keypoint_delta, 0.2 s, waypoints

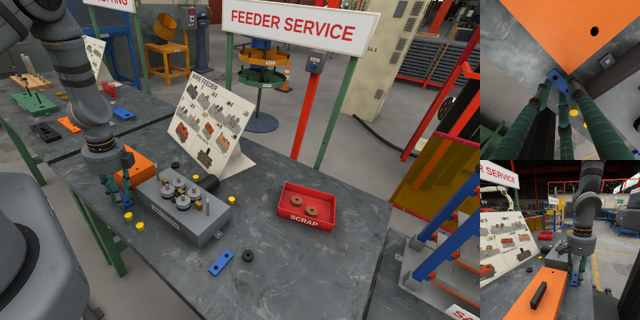R -335 550 501, 0 100 0, 60 0 80, 35. Base. Camera 1385, 4 60 80, 100 -7 0

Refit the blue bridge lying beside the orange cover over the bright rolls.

R500476500507500509494500491 B500500500
